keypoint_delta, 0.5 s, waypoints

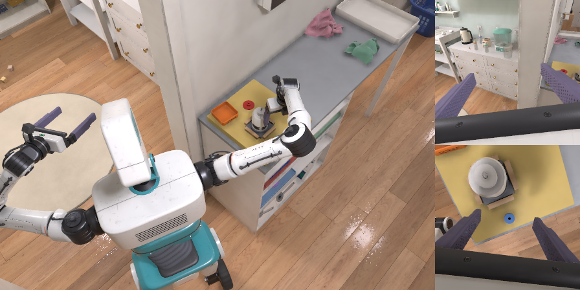R 216 1242 930, -4 99 16, 97 0 24, 102. L -515 935 742, 31 29 91, 95 -9 -30, 128. Base. Camera 1413, -3 84 54, 100 4 0

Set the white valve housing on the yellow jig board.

R451456523520493578524493475
